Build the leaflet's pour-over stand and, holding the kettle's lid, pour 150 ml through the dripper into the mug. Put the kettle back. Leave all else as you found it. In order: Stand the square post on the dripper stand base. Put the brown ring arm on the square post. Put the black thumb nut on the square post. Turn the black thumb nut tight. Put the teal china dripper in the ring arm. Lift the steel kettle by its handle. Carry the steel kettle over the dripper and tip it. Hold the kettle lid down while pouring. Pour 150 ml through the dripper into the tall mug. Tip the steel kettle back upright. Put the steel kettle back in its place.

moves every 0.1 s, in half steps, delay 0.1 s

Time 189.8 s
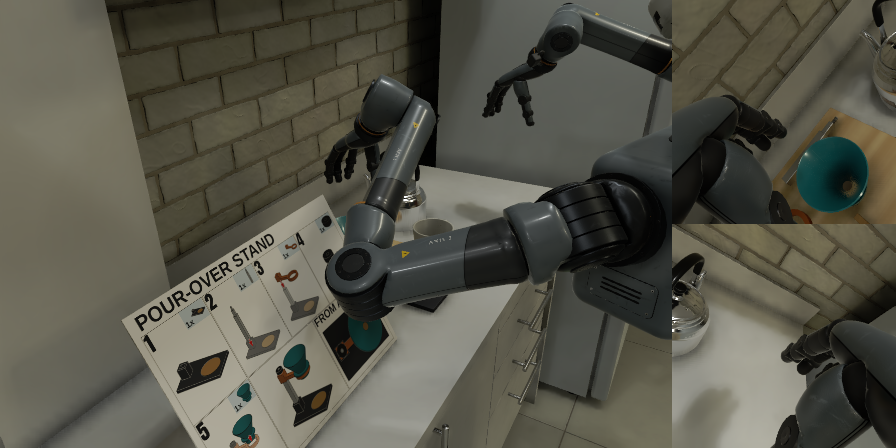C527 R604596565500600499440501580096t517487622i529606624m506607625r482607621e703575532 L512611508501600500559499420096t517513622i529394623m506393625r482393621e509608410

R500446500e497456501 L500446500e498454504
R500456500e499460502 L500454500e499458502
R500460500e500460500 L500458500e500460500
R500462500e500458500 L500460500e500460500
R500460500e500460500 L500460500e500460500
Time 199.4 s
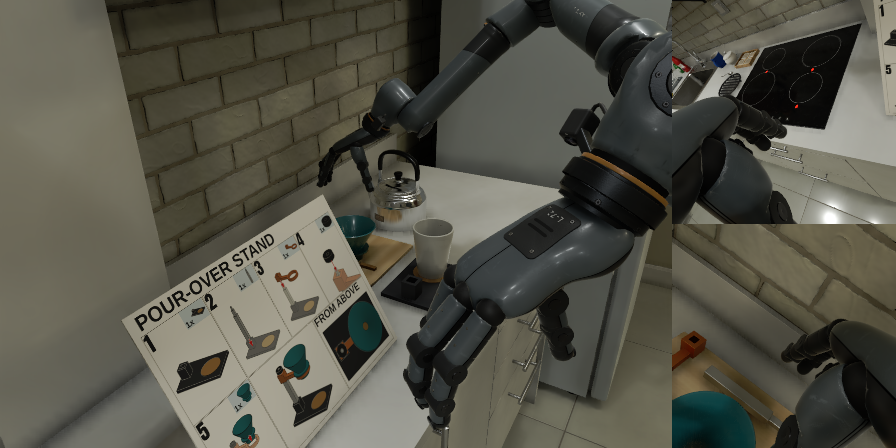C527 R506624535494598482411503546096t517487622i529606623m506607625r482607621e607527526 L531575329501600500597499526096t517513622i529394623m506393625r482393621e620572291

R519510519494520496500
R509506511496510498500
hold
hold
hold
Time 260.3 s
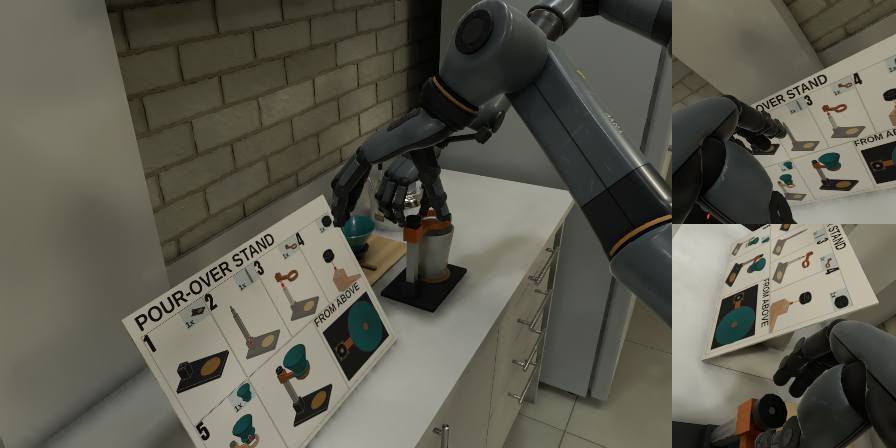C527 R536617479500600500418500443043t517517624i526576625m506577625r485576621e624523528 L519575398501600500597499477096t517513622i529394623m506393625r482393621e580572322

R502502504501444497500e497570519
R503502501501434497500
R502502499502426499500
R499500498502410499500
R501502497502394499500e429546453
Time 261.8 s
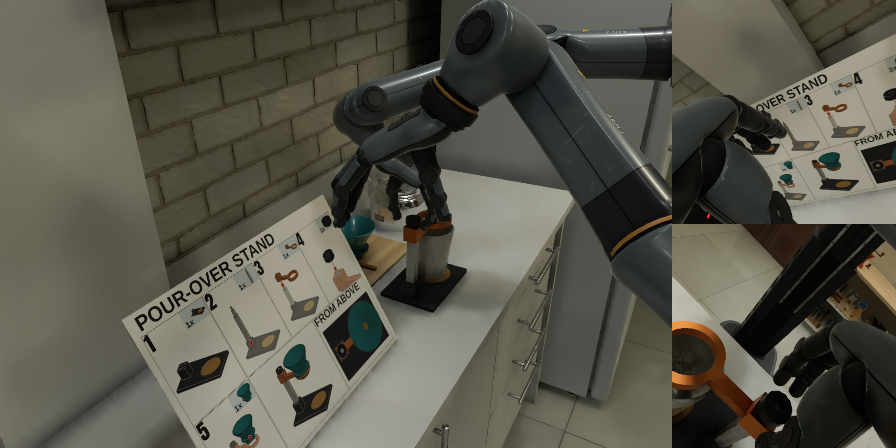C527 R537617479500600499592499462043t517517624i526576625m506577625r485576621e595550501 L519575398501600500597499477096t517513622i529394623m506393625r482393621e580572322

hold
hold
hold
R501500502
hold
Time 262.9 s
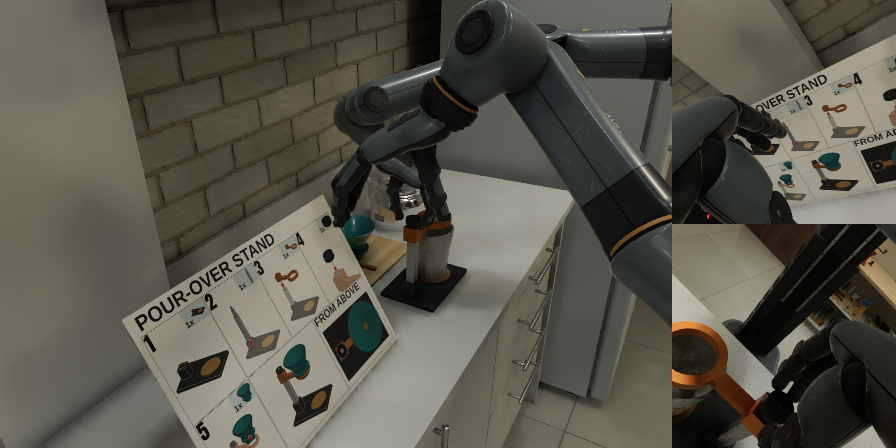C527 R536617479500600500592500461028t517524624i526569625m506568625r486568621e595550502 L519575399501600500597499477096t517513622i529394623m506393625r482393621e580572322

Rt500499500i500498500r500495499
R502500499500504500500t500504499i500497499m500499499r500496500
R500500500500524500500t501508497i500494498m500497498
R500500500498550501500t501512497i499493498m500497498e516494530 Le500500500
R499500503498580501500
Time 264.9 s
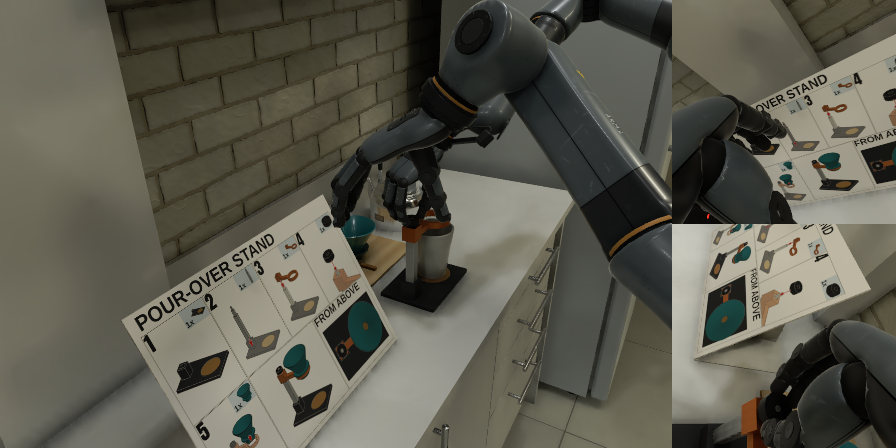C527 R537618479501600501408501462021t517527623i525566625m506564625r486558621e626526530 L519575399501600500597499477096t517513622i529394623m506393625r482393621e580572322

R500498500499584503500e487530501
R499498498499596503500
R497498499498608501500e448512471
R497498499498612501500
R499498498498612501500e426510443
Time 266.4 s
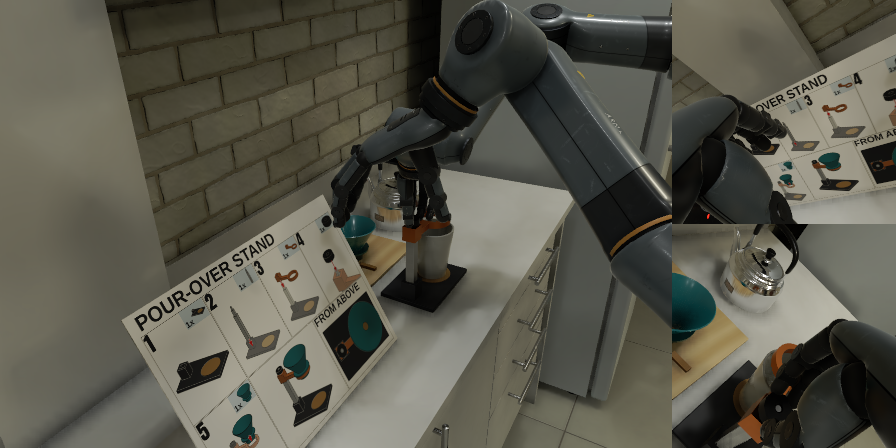C527 R537618479500600500537500593021t517527623i525566625m506564625r486558621e597542505 L519576398501600500597499477096t517513622i529394623m506393625r482393621e580572322

R502498499500498500500t501508498i500494498m500498499
Rt500502500i500498500m500499500
R500498500500496500500t500499500i500501500m500501500r500501500
R500498500500490500500t500499500i500501500m500502500r500502500
R500500500500476500500t500498500i500502500m500502500r500503500
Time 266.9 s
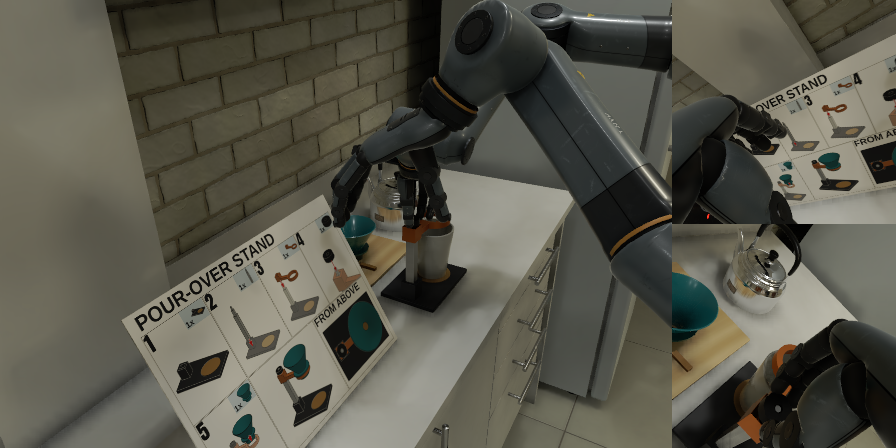C527 R537617479500600500534500594024t517525624i525567625m506565625r486559621e597541505 L519575399501600500597499477096t517513622i529394623m506393625r482393621e580572322

R500500500500458500500t500498500i500502500m500503500r500503500
R500500500500430500500t500494500i501506500m500508500r499508500e524478533
R501498502503402501500t500492500i501508500m500510500r499512500
R501498502503390501500t500494500e550470559
R503500501500388500500r499509500
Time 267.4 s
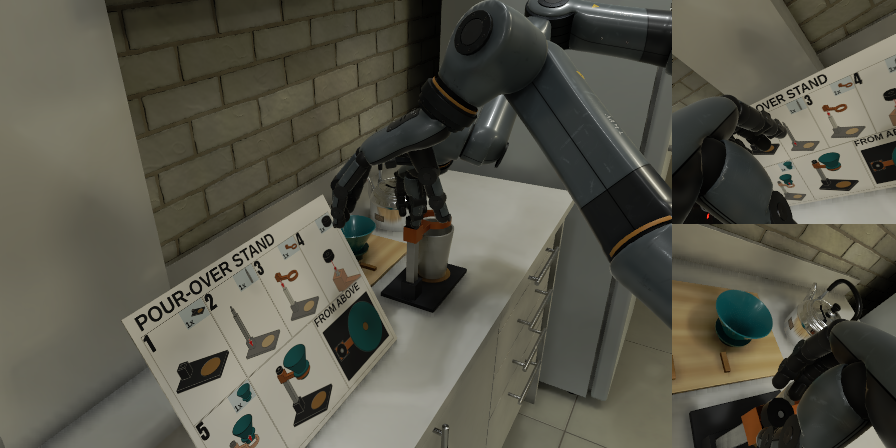C527 R536617479500600500472500596039t517519624i526575625m506574625r485570621e603537513 L519576398501600500597499477096t517513622i529394623m506393625r482393621e580572322

R503500501500388500500
R501500502500388500500e573486560
R501500502500388500500
R501498502500390500500
R501500502500396500500e549482526
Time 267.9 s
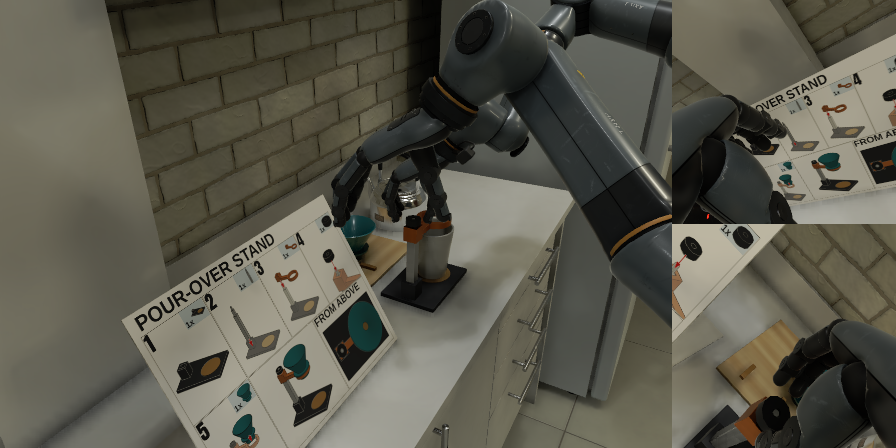C527 R537618479501600501403501524043t517517624i526576625m506577625r485576621e620532529 L519575399501600500597499477096t517513622i529394623m506393625r482393621e580572322

R501500502500406500500
R498498501498420501500
R496498500498442501500e487450475
R494498501499456503500e480452470
R495496504501460502500e486480482
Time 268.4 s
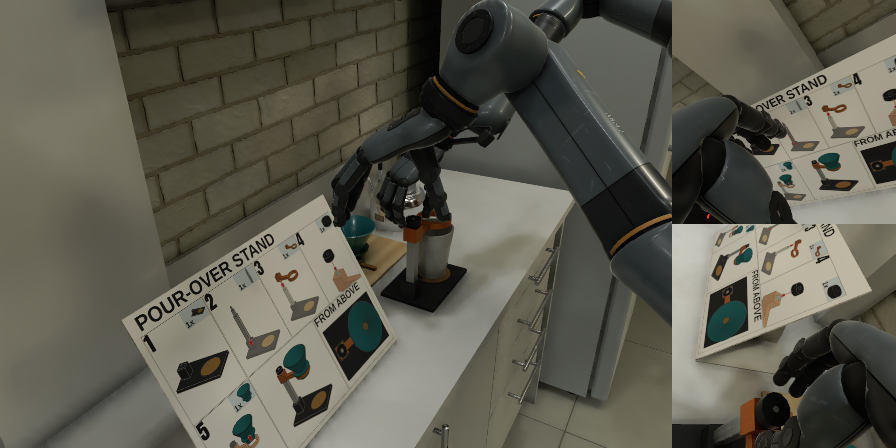C527 R537618479501600500412501452043t517517624i526576625m506577625r485576621e625524529 L519575399501600500597499477096t517513622i529394623m506393625r482393621e580572322

R499498503502462499500e495520504
R500500500502458499500e503550521
R502502504502448499500e500574524
R502502504502436499500
R502502499501430497500
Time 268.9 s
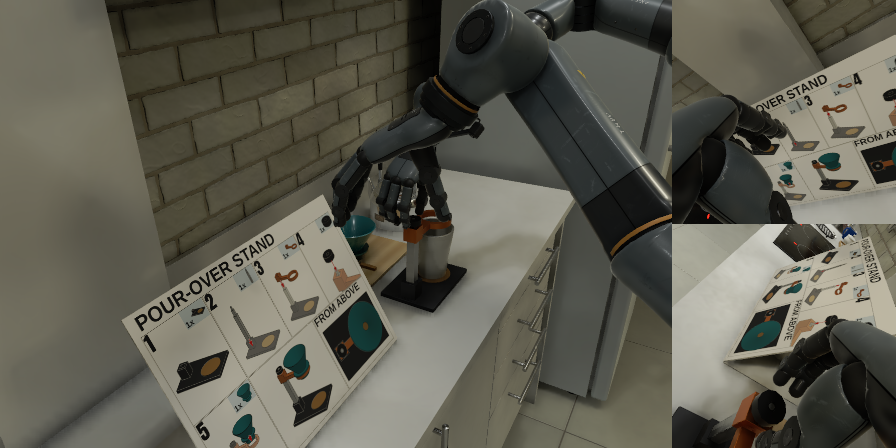C527 R536618479500600501440501420043t517517624i526576625m506577625r485576621e624531530 L519575399501600500597499477096t517513622i529394623m506393625r482393621e580572322

R501500497501416497500
R501502497502398499500e436552460
R501502497502388499500
R501502497502388499500e419532427
R501502497504386498500
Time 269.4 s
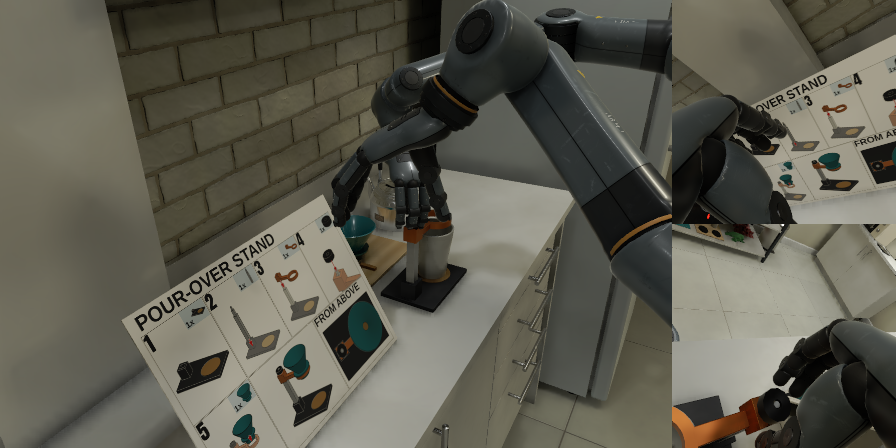C527 R537617479499600500525500403043t517517624i526576625m506577625r485576621e611546524 L519575399501600500597499477096t517513622i529394623m506393625r482393621e580572322

R501500497504388498500e428508407
R501500497505404498500
R500498500506426499500
R501500502504456500500
hold
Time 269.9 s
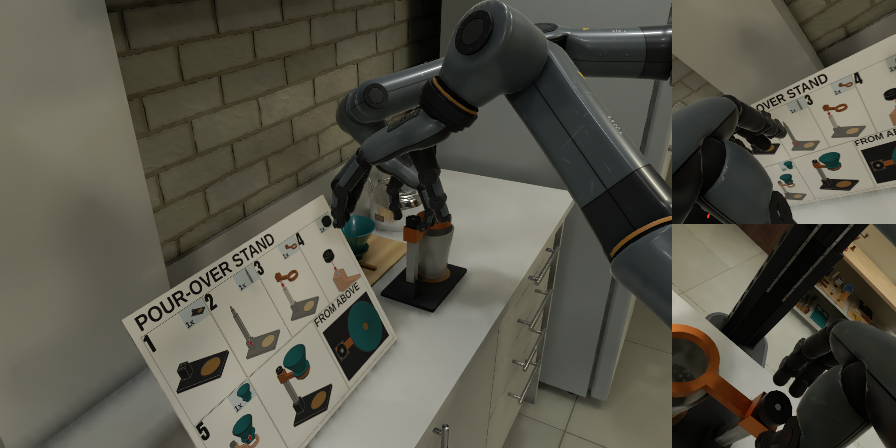C527 R537617478500600499589500455043t517517624i526576625m506577625r485576621e596549504 L519576398501600500597499477096t517513622i529394623m506393625r482393621e580572322

R501500502
hold
Rt500503500i500496499m500497499r500498500
Rt500509500i499491499m500492499r501492500
Rt500513500i499487500m500488500r501487500
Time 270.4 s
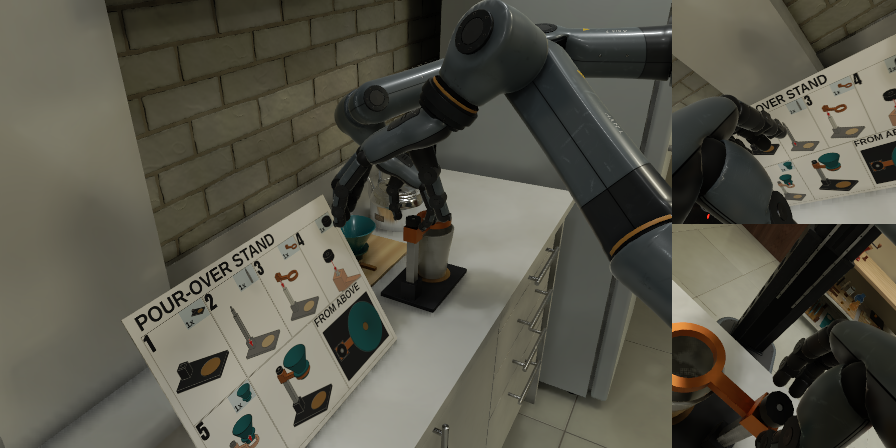C527 R537617479500600500591500458039t517519624i526574625m506575625r485575621e596549503 L519575399501600500597499477096t517513622i529394623m506393625r482393621e580572322

Rt500511500i499490500m500489500r501489500
Rt500502500i500499500m500501500r500496499
Rt500505498i500499498m500503499
Rt501506497
R500500500500518500500t501505498i500497499
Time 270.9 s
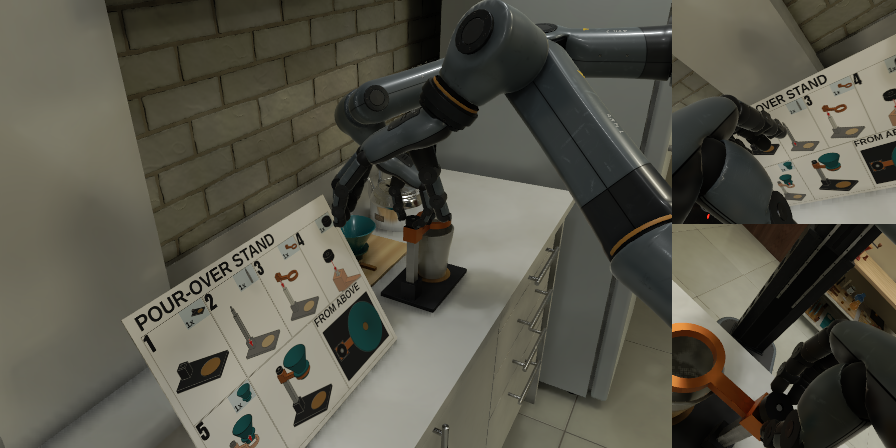C527 R537617479500600500591500458024t517527623i525568624m506569624r486565621e596549503 L519575399501600500597499477096t517513622i529394623m506393625r482393621e580572322

R501500502500542500500t501506499i499494499m500497500r500497500e512492527
R501498502500570500500
R499498503498594501500t501507499i499493499m500497500e544484570 Le500500500
R499498503498608501500t502509498
R500498504498610501500t502510498i499493499m500497499e569474581
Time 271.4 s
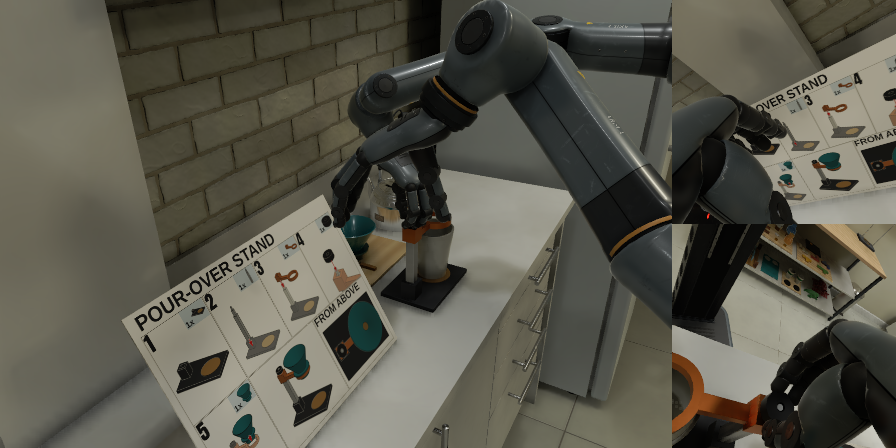C527 R536618479500600501552501415023t516528623i525567624m506567624r486562621e601547512 L519575398501600500597499477096t517513622i529394623m506393625r482393621e580572322

R499498503496610502500
R499498503496608502500e577454560
R499498503497598503500i499492498
R499498503499588503500
R496498502499580503500e535440509
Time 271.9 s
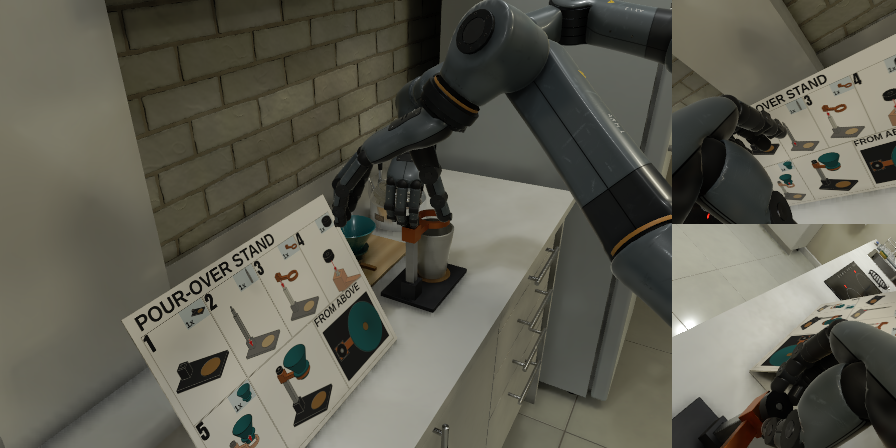C527 R537618479501600501459502409022t517529623i525568625m506567624r486562621e619537529 L519575398501600500597499477096t517513622i529394623m506393625r482393621e580572322

R496498502497564503500
R498496501497548503500e507444486
R498496501498542501500e502454484
R498498501498542501500
R500498500498544501500
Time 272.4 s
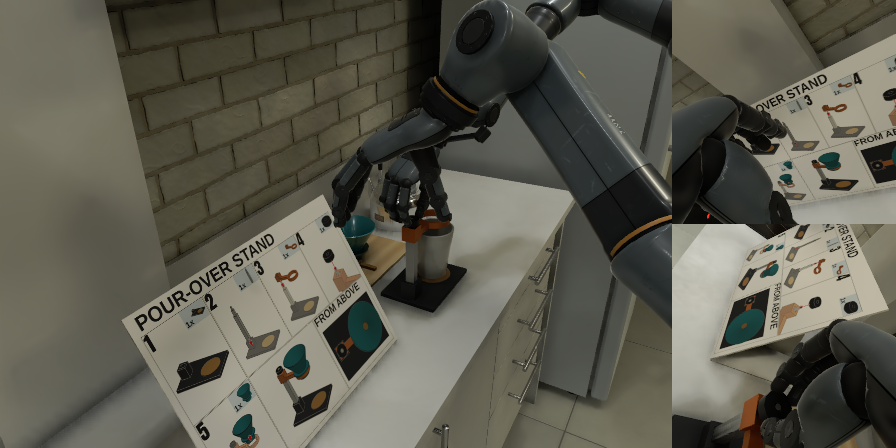C527 R537618479501600500418501442022t517528623i525567625m506566624r486562621e624523528 L519575398501600500597499477096t517513622i529394623m506393625r482393621e580572322

R500498500500554500500
R500500500500566500500
R498498501499576503500
R498498501499588503500e481528497
R497498499498602501500e457514478
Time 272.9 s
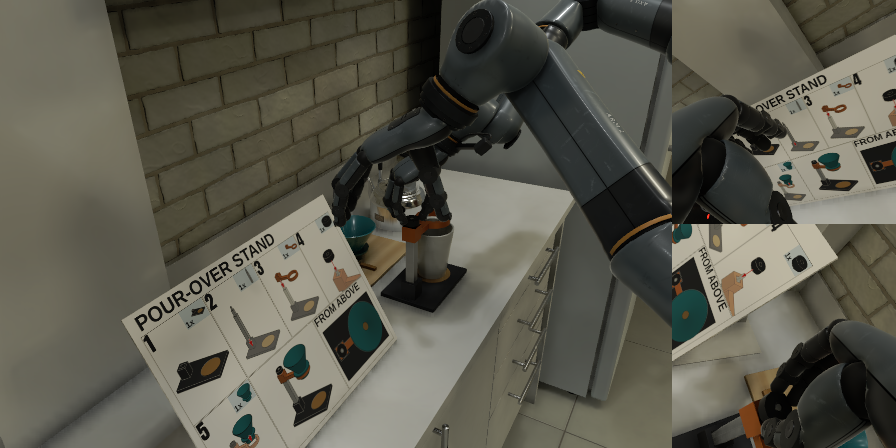C527 R537618479501600500400501498022t517528623i525567625m506566624r486562621e626530532 L519575399501600500597499477096t517513622i529394623m506393625r482393621e580572322

R497498499498608501500
R497500499498608501500e432508451
R498500501498608501500
R500500500500610500500e432510436
R500500500500610500500
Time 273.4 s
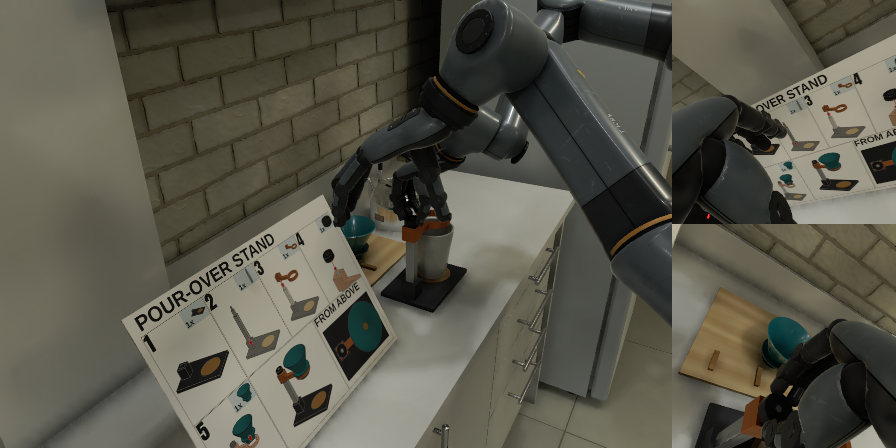C527 R537618479500600499444501583022t516527623i525566625m506566624r486562621e611534522 L519575398501600500597499477096t517513622i529394623m506393625r482393621e580571322

R500500500499606498500
R502500499499588498500
R502502499499566498500t504511497i500494498e471514460
R502500499499536498500
R504500498501512497500
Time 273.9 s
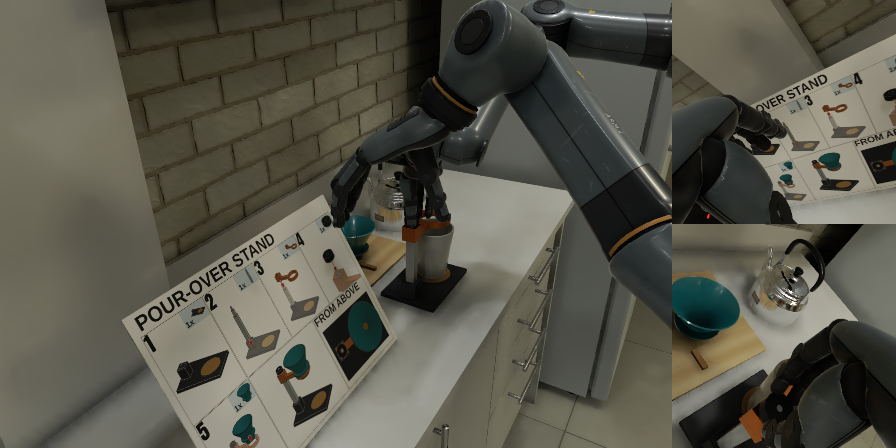C527 R537618479499600499520501598022t517528623i525566625m506566624r486562621e599540508 L519575398501600500597499477096t517513622i529394623m506393625r482393621e580572322

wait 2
R501500502
hold
Rt501505499i500497499m500499500
R501500502500498500500t500501500i500500501m500500501
R501500502500496500500t500499500i500501500m500501500r500501500
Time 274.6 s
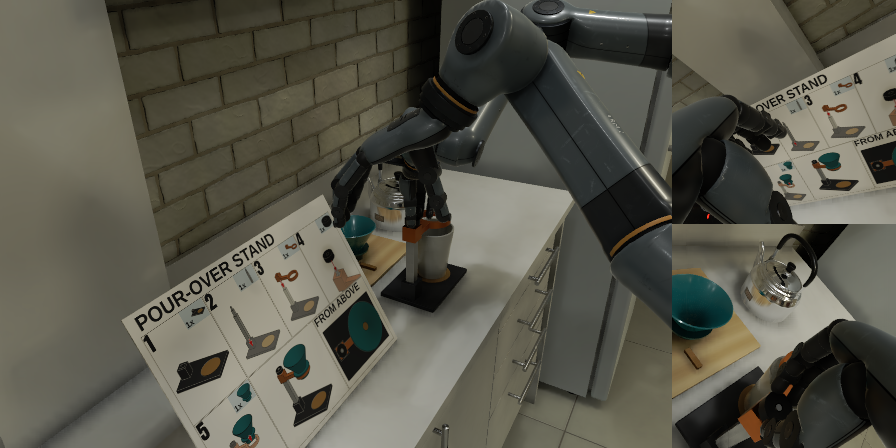C527 R537618479500600500522500598023t518527623i525567625m506566624r486562621e598540507 L519576398501600500597499477096t517513622i529394623m506393625r482393621e580572322

R501500502500496500500t500499500i500502500m500502500r500502500
R502500499500486500500t500498500m500503500r500503500
R502500499500472500500t500498500i500503500m500503500r500504500
R501500502500446500500t500492500i501507500m500508500r499511500
R501498502501418502500r499512500e535476544
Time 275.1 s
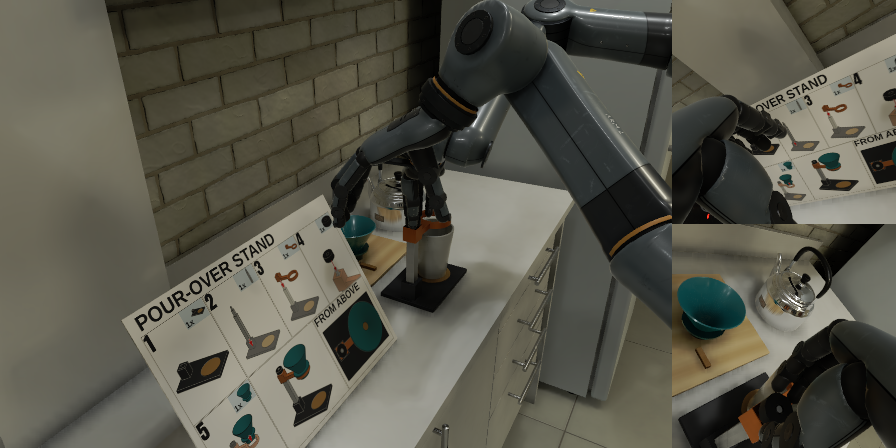C527 R537618479500600500505500600029t517524623i526570625m506570624r486566621e599539509 L519576398501600500597499477096t517513622i529394623m506393625r482393621e580572322

R501498502501400502500
R501498502500396500500i500502500m500502500
R501500502500396500500t499499500e564482559
R501500502500394500500
R498498501500394500500
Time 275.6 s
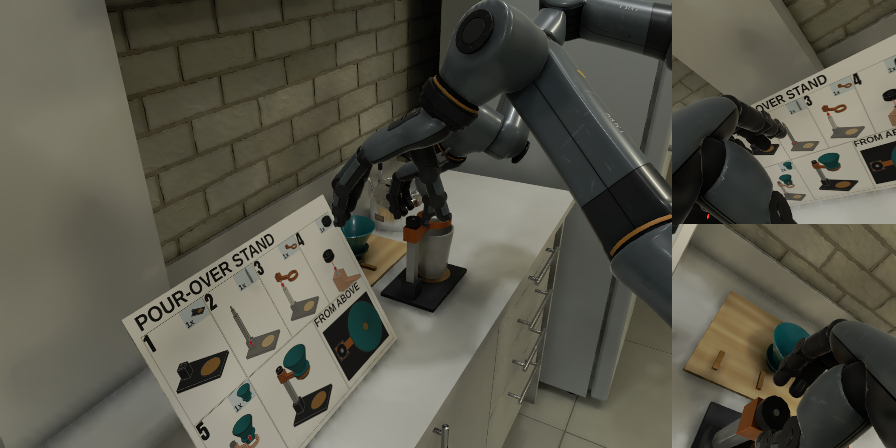C527 R537618480501600500423501564043t517517623i526576625m506576624r485577621e613534523 L519575399501600500597499477096t517513622i529394623m506393625r482393621e580572322

R498500501501394502500e562490540
R499500503501396502500
R501500502500400500500
R498498501499412498500e502452486
R496496500498434501500
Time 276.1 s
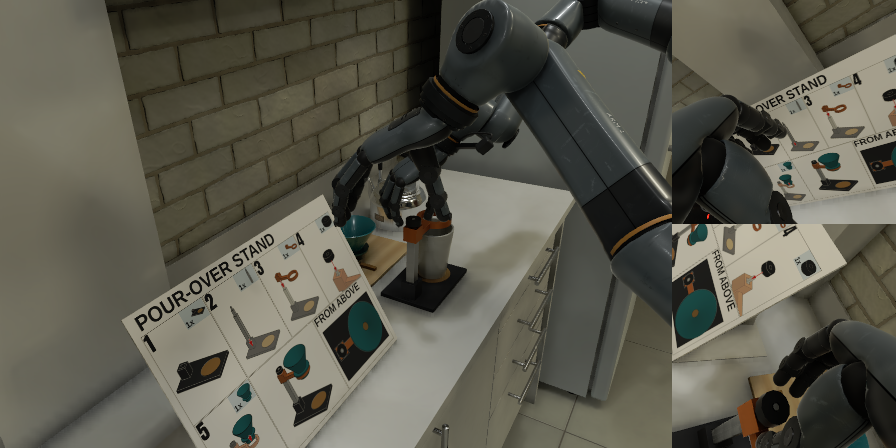C527 R537618480501600501404502474043t517517623i526576625m506576624r485577621e626530532 L519575399501600500597499477096t517513622i529394623m506393625r482393621e580572322

R494494501499454503500e482454471
R496498500500468500500e485474481
R498496501500484500500
hold
R501500502500500500500
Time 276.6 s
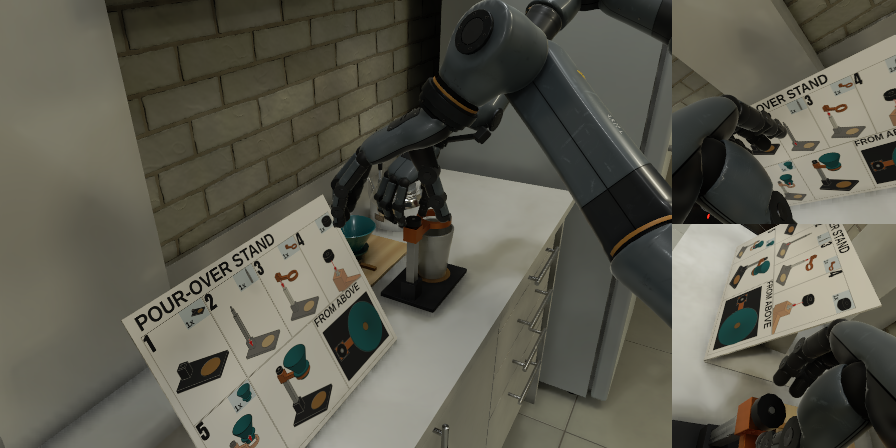C527 R536618479500600500417500444043t517517623i526576625m506576624r485577621e623520526 L519575398501600500597499477096t517513622i529394623m506393625r482393621e580571322

R500500500
R504502498t500505500i499495500m500495500r500495500
R511502500t500511500i499489500m500490500r501490500
R513502501t500512500i499487500m500488500r501489500
R509500500t500510500i499494500m500493500r501490500
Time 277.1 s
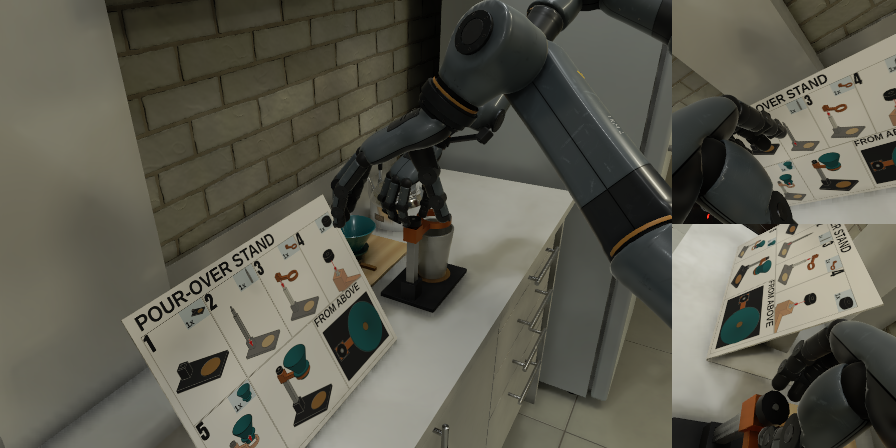C527 R538618479500600500417500444029t516524624i526569625m506569625r485570621e624521527 L519576398501600500597499477096t517513622i529394623m506393625r482393621e580572322

Rt500503500i500500499m500495500r500496500
Rt501503499i499493498m500498499r501494500
R503502501500508500500t502516494i499484495m500494497e506514508
R503502501500524500500t504529488i498478493m500491496e518538525
R505502502499538498500t505533486i498476492m500490496
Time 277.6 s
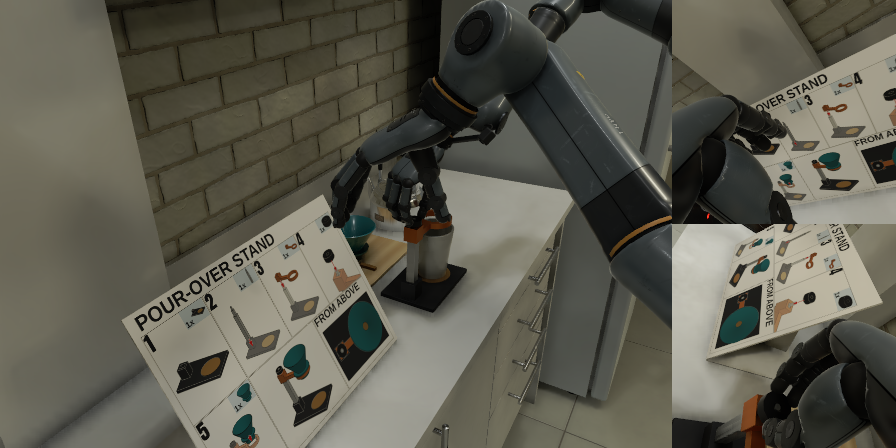C527 R538618479500600500415500447020t516529623i525567625m506565624r486560621e625522528 L519576398501600500597499477096t517513622i529394623m506393625r482393621e580572322

R503502503499556498500t506533486m500489496r500499500
R503504503500572500500t506529488i498475491
R503506503499582503500t505523490i498477492r500498500
R502506504499586503500t504518492i498480493m500492497r500499500
R503506503498588501500t503514495i499483495m500494498e461518482
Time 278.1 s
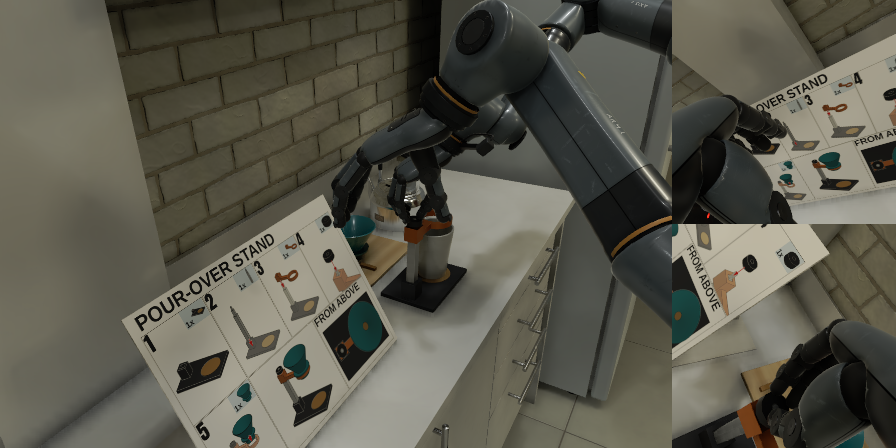C527 R538617479500600500400500505011t516537621i525566625m506563624r486558621e627533533 L519576398501600500597499477096t517513622i529394623m506393625r482393621e580572322

R503506503498586501500t502509497i499486496m500495499
R503508503498586501500t502506498i499488497m500497499e444508462
R503508503499586498500t501503499i499490497m500498499
R503508501499586498500t501501500i499492498m500499500
R503508501500586500500t501501500
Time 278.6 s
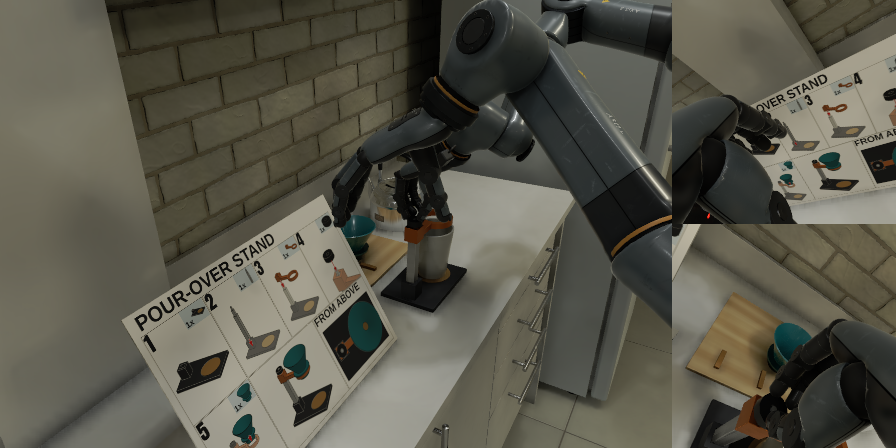C527 R538617479500600499434501575011t516535622i525564625m506561623r486558621e615536525 L519575398501600500597499477096t517513622i529394623m506393625r482393621e580572322

R504510500499574498500t502503499e454514455
R504510498499558498500e465500461
R504510498501536497500t503502500e477500473
R504510498501516497500t503503500 L500500500
hold
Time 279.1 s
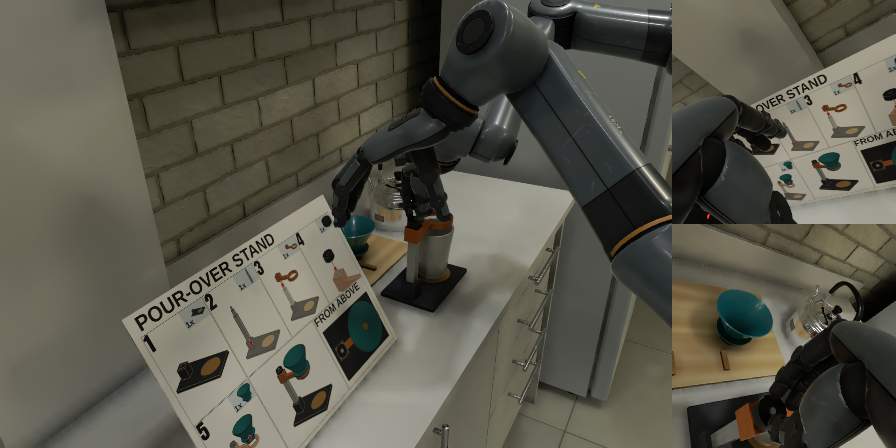C527 R539617479500600500480500598011t514534622i525562625m506561624r486558621e605538515 L519575398501600500597499477096t517513622i529394623m506393625r482393621e580572322

hold
R502506499t504502500i500496499m500501500
R502502499499500498500t504499500i500499499m500503500r500503501
R502502499500498500500t503492501i501506500m500509501r499510501
R502504499500494500500t502485501i501514500m500513500r499513500
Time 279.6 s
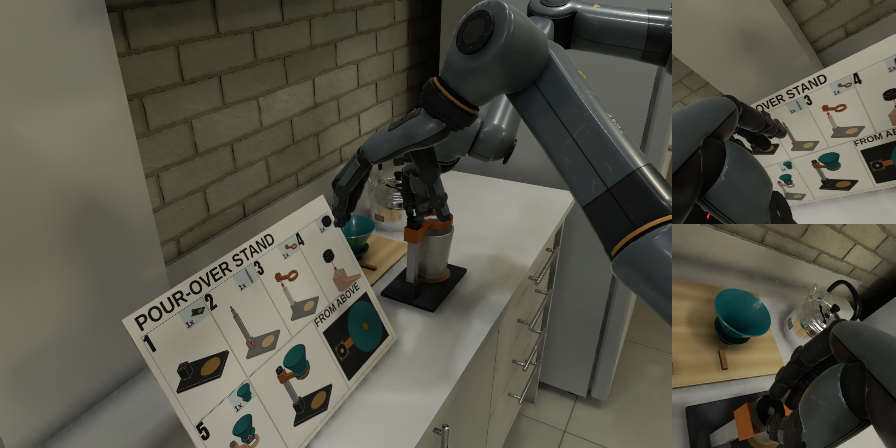C527 R539616479500600500480500598012t516533622i525561624m506563624r486560621e604537515 L519576398501600500597499477096t517513622i529394623m506393625r482393621e580572322

R503504501500482500500t500484501i501515501m500512500r499515499
R502504499500468500500t500484501m500507500
R498500501500446500500t500494500
R499502503502428499500r500502500e542484540
R501504502502418499500t500501500 L501498502
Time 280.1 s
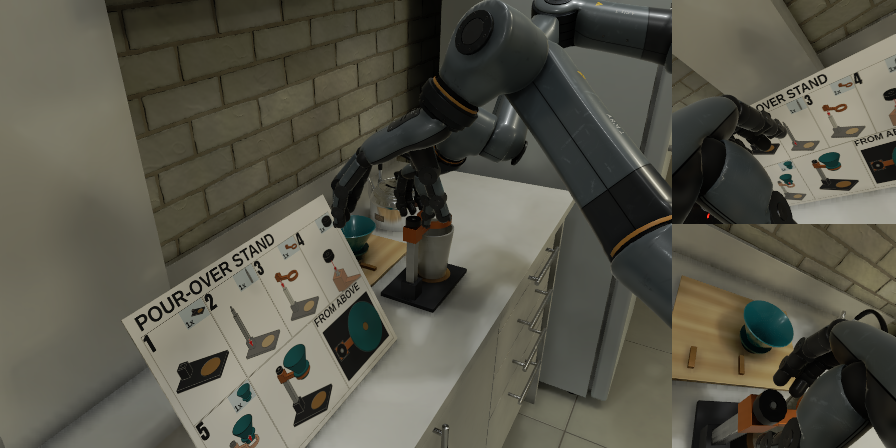C527 R539617479500600500450500586044t517516623i526576625m506576624r485576621e608537519 L519576398501600500597499477096t517513622i529394623m506393625r482393621e580572322

R500504500500418500500
R498506501501430502500e547494536
R498504501501450502500
R500500500498472501500
hold
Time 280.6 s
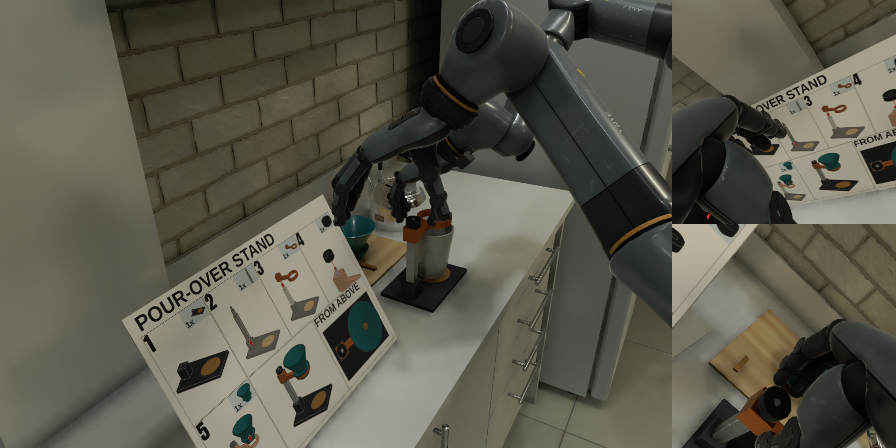C527 R539619479500600501409500542043t517517623i526576625m506576624r485576621e619534528 L519575399501600500597499477096t517513622i529394623m506393625r482393621e579572322

R500500500
R500500500500500500500
R500500500
Rt500503500i500497500m500497500r500498500
R499500498t500508500i499491500m500492500r501492500
R497500497t500512500i499488500m500488500r501489500
Rt500511500i499489500m500489500r501489500
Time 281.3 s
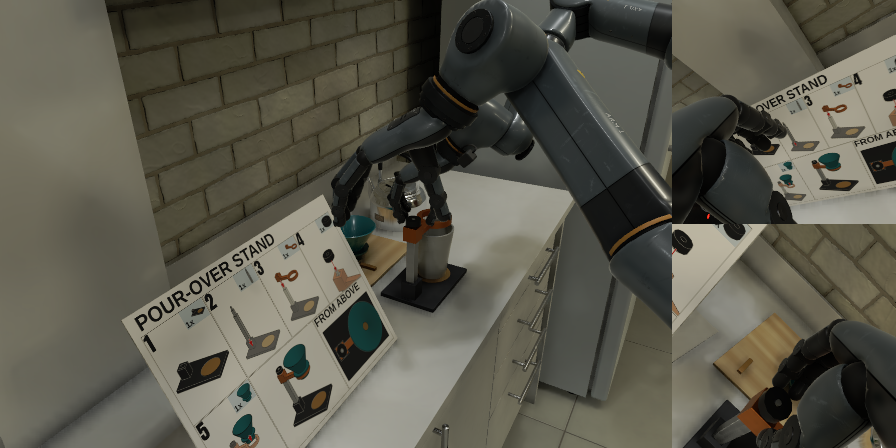C527 R538619479500600500409500540033t517521623i526571625m506571625r485572621e621534529 L519575399501600500597499477096t517513622i529394623m506393625r482393621e579572322

Rt500505500i499494500m500495500r500495500
Rt501504499i500495499r501494500
Rt502518494i499488496m500497498
R500502500t503525491i499485494m500494497
R500500500500502500500t503523493
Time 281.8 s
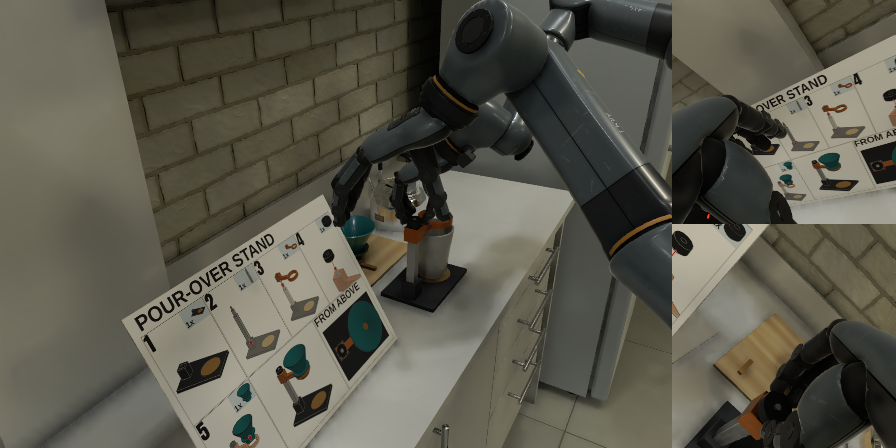C527 R538619479500600500409500540021t516527623i525566625m506564624r486561621e620534529 L519575399501600500597499477096t517513622i529394623m506393625r482393621e579572322

R502500499500516500500t503523493i499482495m500492498r500498500
R501500497500532500500t504524492i498481494m500492497
R500500500500544500500t505527490i498480494m500491497
R502500499500548500500t507529489i498480493m500490496e466500473
R502500499500544500500
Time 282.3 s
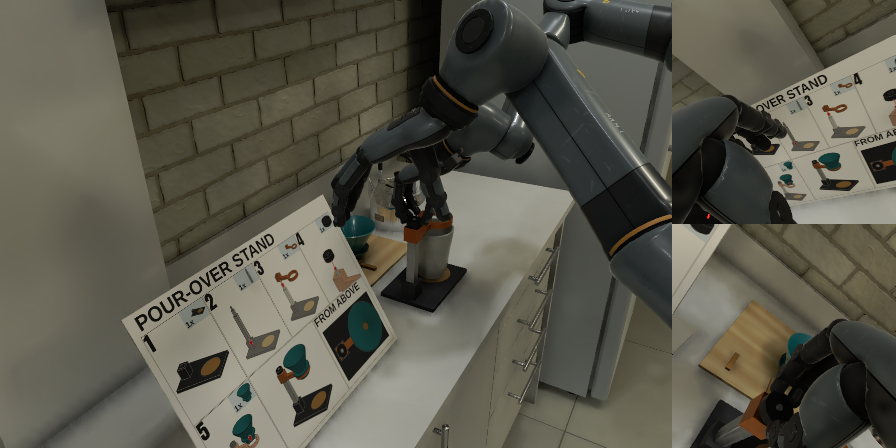C527 R538619479500600500421500562020t513528623i525565625m506565625r486558621e616536526 L519575398501600500597499477096t517513622i529394623m506393625r482393621e580572322

R503500501499534498500t510527490i499482493m500490496
R503500501499518498500t510525492i499484495m500491497
Rt511522493i499485495
R503500503500502500500t510521494i499486496m500492497
Rt510520494i499487496
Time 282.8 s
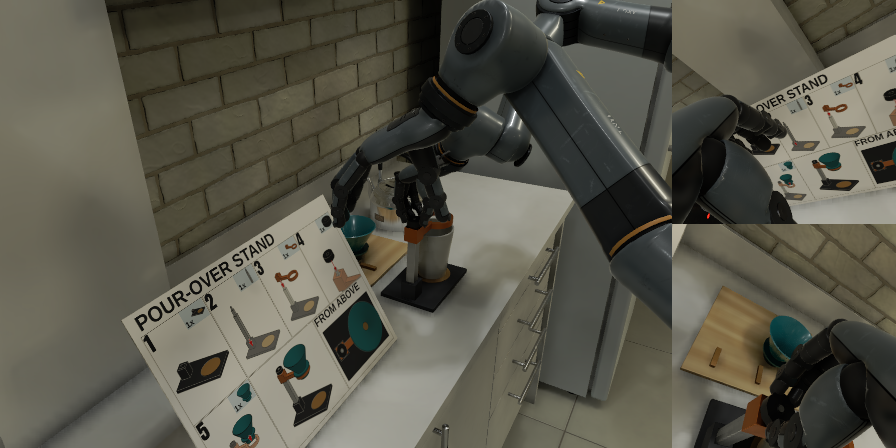C527 R538619478500600500435500576020t514528623i525564625m506565625r486558621e611536522 L519575398501600500597499477096t517513622i529394623m506393625r482393621e580572322

Rt506515496i499490497m500494498
R503500501t502505499i500497499m500498499
Rt499500500i500501500m500501500r500501500
Rt499499500i500501500m500501500r500502500
Rt500498500i500502500m500502500r500503500
Rt500498500i500502500m500502500r500503500
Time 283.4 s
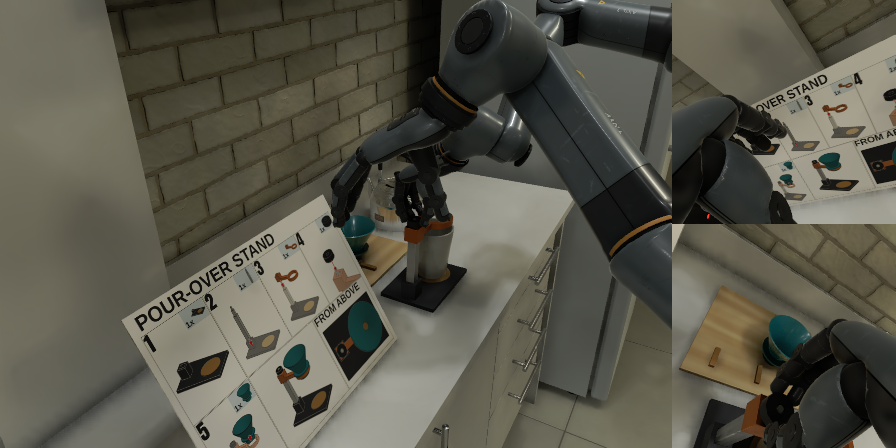C527 R538619479500600500436500577024t514526623i525567625m506567625r486560621e611536522 L519575398501600500597499477096t517513622i529394623m506393625r482393621e580572322

Rt500495500i500505500m500505500r499507500
Rt501495500i501507499m500506500r499510500
R499498498t502496500i500505499m500504500r499510500
Ri500501500 L501500497
Rt502500500
